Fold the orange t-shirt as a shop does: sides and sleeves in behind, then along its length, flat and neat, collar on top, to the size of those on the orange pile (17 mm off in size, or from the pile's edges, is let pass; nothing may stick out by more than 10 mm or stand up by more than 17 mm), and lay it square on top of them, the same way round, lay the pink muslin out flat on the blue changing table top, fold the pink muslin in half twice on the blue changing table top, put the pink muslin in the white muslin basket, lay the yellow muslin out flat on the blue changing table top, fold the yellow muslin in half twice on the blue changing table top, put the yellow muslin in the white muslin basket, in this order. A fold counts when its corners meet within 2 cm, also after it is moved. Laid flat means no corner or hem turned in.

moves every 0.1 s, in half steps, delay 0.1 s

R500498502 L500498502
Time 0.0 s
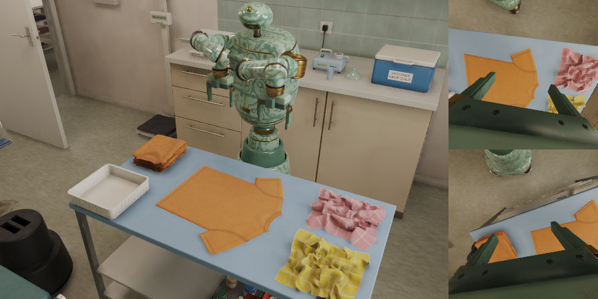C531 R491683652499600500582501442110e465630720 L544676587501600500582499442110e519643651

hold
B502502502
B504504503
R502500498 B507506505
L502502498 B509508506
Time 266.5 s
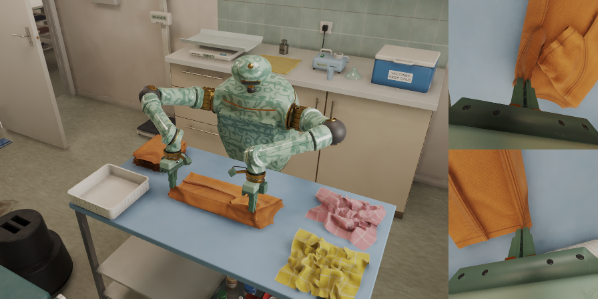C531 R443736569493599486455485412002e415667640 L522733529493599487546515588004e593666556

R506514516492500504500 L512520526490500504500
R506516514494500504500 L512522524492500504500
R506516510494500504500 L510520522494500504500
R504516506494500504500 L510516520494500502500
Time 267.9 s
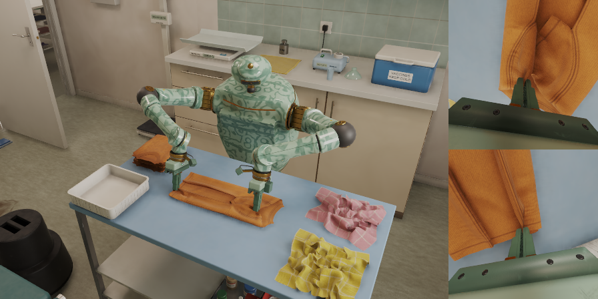C531 R445743573488597477456474414002e412669643 L526741537488597477545526586004e602669557

R502500512 L506500510502498500500
R504500518504500498500 L506500514504498500500
R504500520504500498500 L504500514504500498500
R504500518504500498500 L504502512504500498500
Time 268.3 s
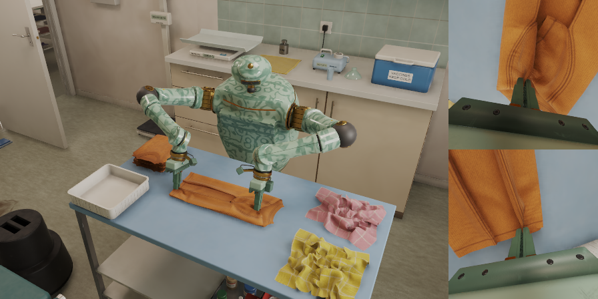C531 R446743576489597479456477413002e411669644 L527741539489597479544524587004e603669557

R504502514504500498500 L504500510504500498500
L504500506
hold
hold
hold
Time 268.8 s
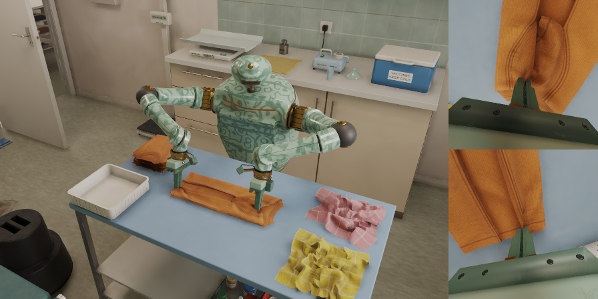C531 R446743578490598481455479413002e411669645 L528741541490598481544521587004e603670557

R502500502506500496510 L498500504508502496510
R504502504514500492516 L498500506514502492515
R502502506518500492500 L500500506516500490500
R504502508516500492500 L504500506516500490500
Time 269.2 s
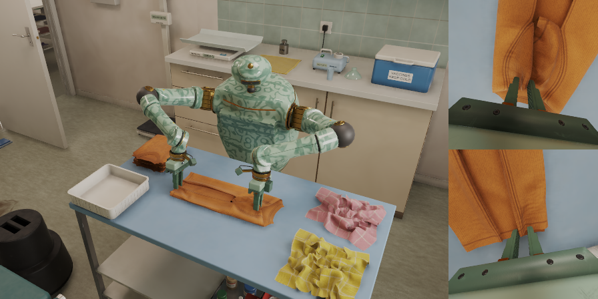C531 R447744578494599488455486412018e411670644 L527741541494599488546514588019e601669557

R506500510514500492500 L506498510516500492500
R508500514512500492500 L508498514514500494500
R508500516510500496500 L508498518508500496500
R510498520506500498500 L510498520504500496500
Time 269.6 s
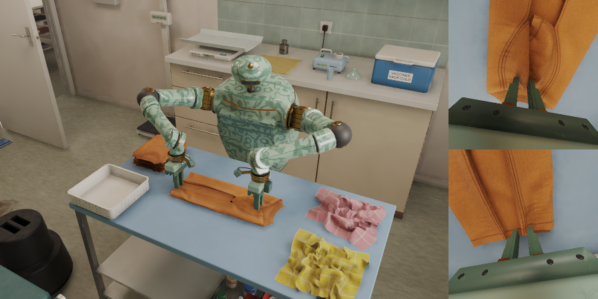C531 R448744581499600499454499411018e412670642 L529741544500600499546501589019e598669556

R510494520 L512496520502500498500
R510492520 L510492520
R510488520 L508488520
R510480520 L506480518
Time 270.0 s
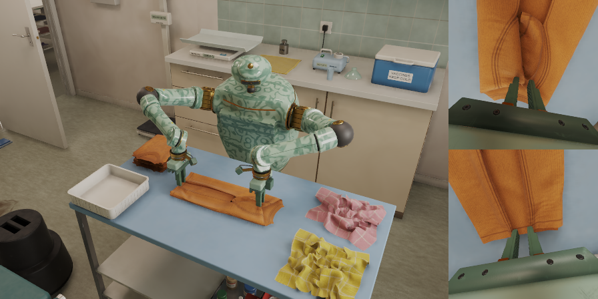C531 R450743585500600500454500411018e411670643 L531740548500600500546500589019e600669557

R508460526500496500500 L498460518500496500500
R506440532500492500504 L486438518500492500504e492466510
R506430540500484500500 L470424520500484500500e472456510
R506434544502478500500 L460424518500478500500
